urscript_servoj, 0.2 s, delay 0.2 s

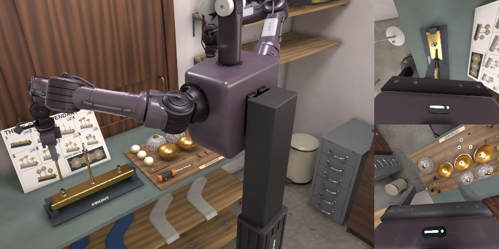R joints -23 129 23 109 -76 32 156, 424 -368 365, -7 -3 -100, 48 88 -6, 110. L joints 113 47 -130 68 -74 23 -5, 563 425 264, 0 0 -100, 92 -39 0, 8. Torso joints 854. Base. Camera -507 747 933, 62 -61 -49, -72 -70 -4
servoj([-0.4053, 2.2506, 0.3934, 1.9036, -1.3254, 0.5572, 2.7259]) # right
rq_move(0) # right
servoj([1.9742, 0.8247, -2.2763, 1.1812, -1.2981, 0.3976, -0.0802]) # left
rq_move(236) # left
set_torso([0.854])
set_base([0.000, 0.000, 0.0000])

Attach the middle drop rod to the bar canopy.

servoj([1.9570, 0.8275, -2.2727, 1.1832, -1.2821, 0.3876, -0.0730]) # left
rq_move(254) # left
set_base([0.000, 0.000, -0.0002])
